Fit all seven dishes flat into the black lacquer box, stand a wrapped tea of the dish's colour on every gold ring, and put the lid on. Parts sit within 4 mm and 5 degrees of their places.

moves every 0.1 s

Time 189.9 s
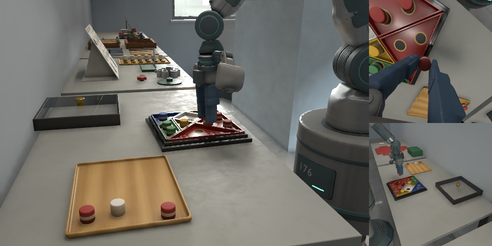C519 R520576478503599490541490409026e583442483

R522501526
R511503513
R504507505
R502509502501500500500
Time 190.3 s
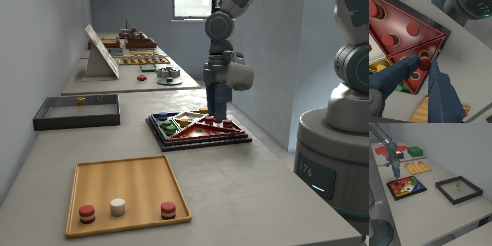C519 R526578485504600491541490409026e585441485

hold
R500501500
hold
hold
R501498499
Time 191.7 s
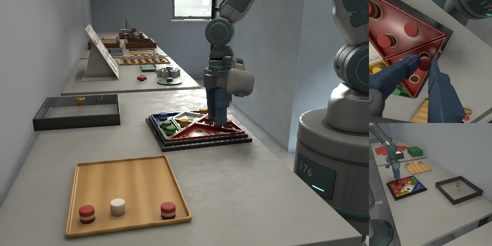C519 R526581485504600492541491409026e583442486

R501512500
R501512500
R501510500
R501507499
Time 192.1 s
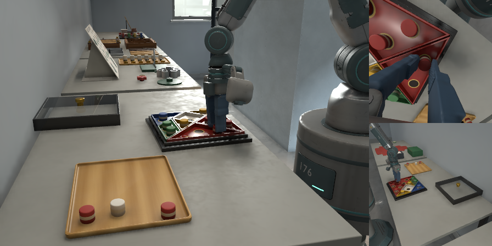C519 R526586485504600492541491409026e579444486

R502504499
hold
R501499500
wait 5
R501499500
hold
hold
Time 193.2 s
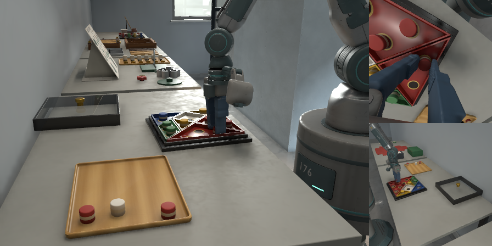C519 R526587485503600492541491409026e578444486

R501499500500500500510
R501499500500500500505
hold
hold
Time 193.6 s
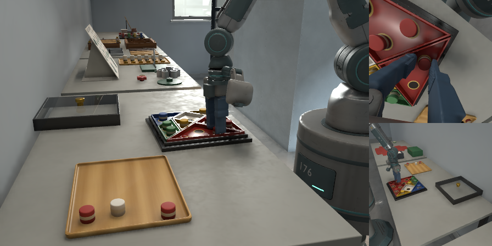C519 R526587485504600492541491409031e577444486

hold
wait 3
R502493499
R501485498
R499478494
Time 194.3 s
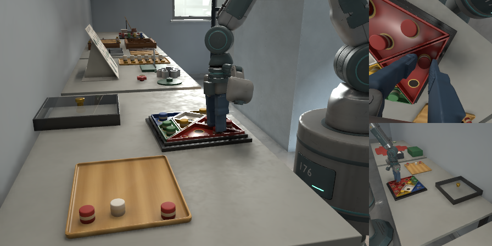C519 R526586485504600492541491409031e580443486

R495477488
R485485473
R476494459500500500504
R470499449
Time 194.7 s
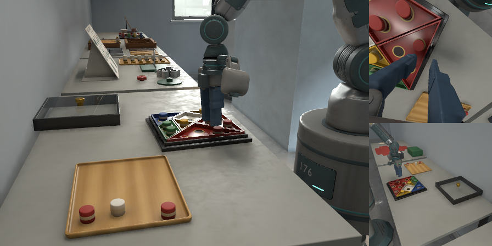C519 R520579475504600492541491409031e581443481

R468499445
R467499443
R467499442
R467499442
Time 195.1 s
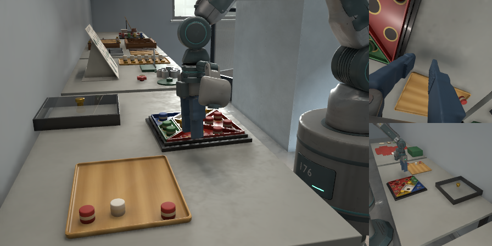C519 R506579451504600493541492409035e571448471

R467499443
R467499443
R467499443
R466499443
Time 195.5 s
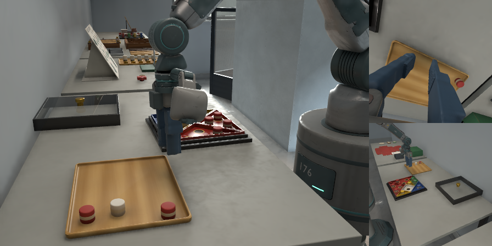C519 R492578426504600493541492409035e561457459

R466499444
R467499444
R467499444
R469499448
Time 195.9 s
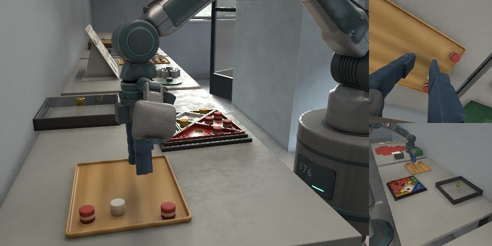C519 R478578402504600493541492409035e552471446

R474500456
R483503471
R491507485
R496510495
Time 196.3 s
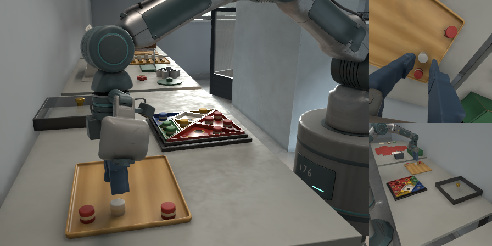C519 R471580388504600493541492409035e546483438

R499511500
R500507502
hold
hold
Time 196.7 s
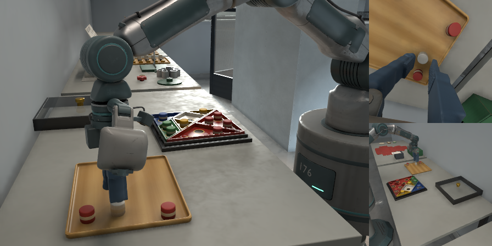C519 R470583388504600492541491409035e545485438

hold
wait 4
R501502502
R501507503
R501511503
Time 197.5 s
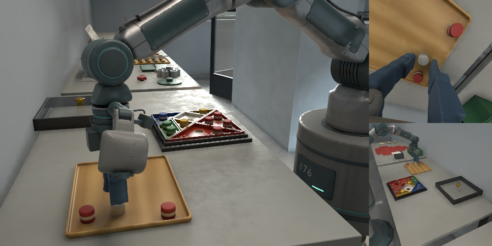C519 R470586389504600492541491409035e545485438

R501512502
R501511501
R502508501
R501504501
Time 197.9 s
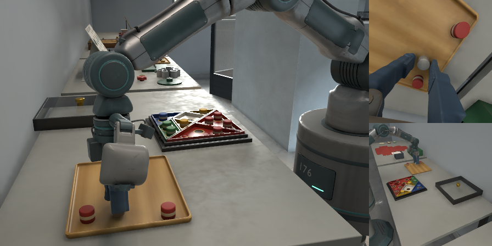C519 R470590389504600492541491409035e544487438

R501501501
hold
hold
R501498500500500500486
hold
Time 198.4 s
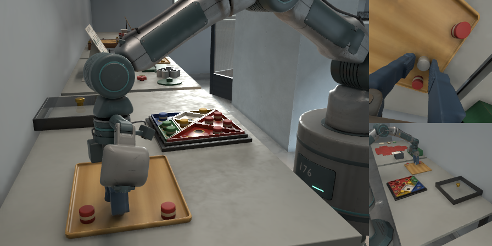C519 R470591389504600492541491409035e544487438

hold
hold
hold
R501499501500500500494
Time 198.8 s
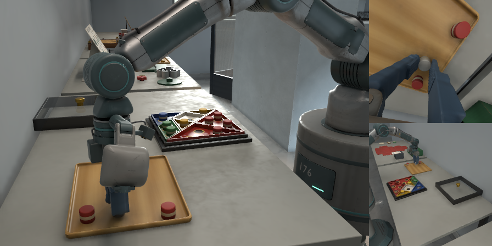C519 R470591389504600492541491409026e544487437

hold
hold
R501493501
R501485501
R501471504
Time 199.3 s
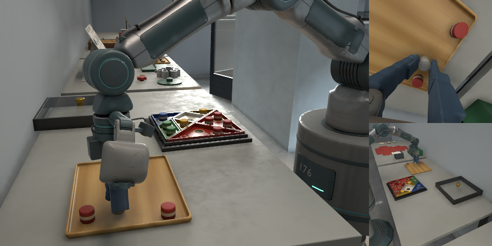C519 R470588389504600492541491409026e544486438

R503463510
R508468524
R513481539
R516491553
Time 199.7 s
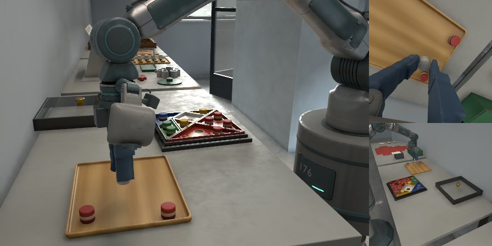C519 R473576398503600492541491409027e549475444

R517496560
R518499564500500499504
R519499564
R519499563501500500504
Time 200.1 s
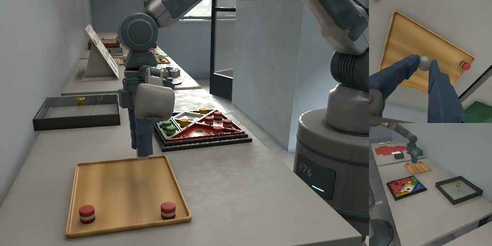C519 R480576424504600491541490409026e555463458

R519499563
R519499563
R519499563
R519499563
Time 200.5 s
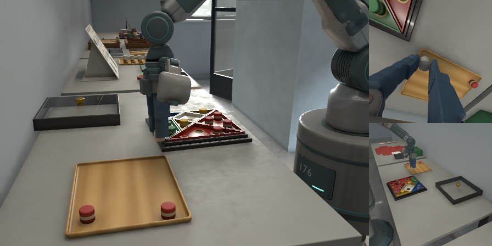C519 R487576451503600491541490409026e561455471

R519499563
R519498563
R518499563
R518499563
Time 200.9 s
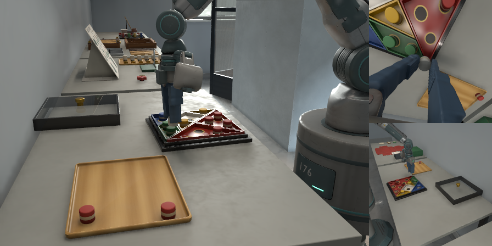C519 R495576478503600491541490409026e566451483

R519499563
R519498562
R519499561
R517499557
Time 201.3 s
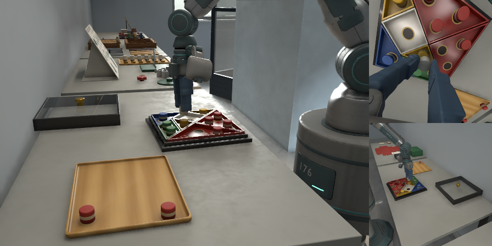C519 R502576505503599490541490409026e570449494

R514499550
R509500533
R505503517
R502506505
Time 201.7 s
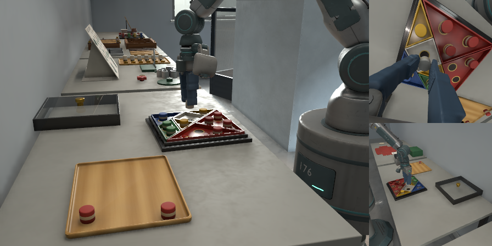C519 R506577520503600491541490409026e571449501

R501508501
R501506500
hold
hold
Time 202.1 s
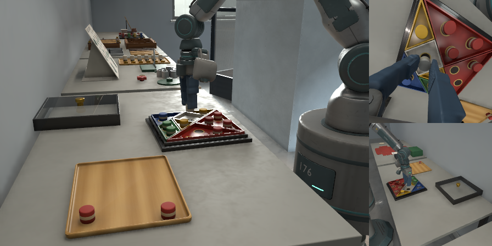C519 R506579520504600491541491409026e570451501

hold
hold
hold
R501498498
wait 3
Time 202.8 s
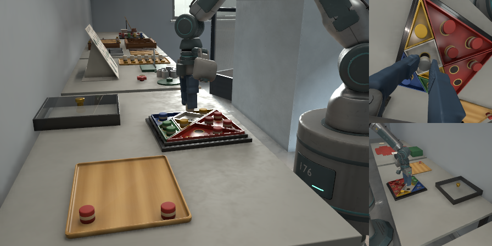C519 R506579520504600492541491409026e570450501

R500502499
R500506498
R500510498
R501512498
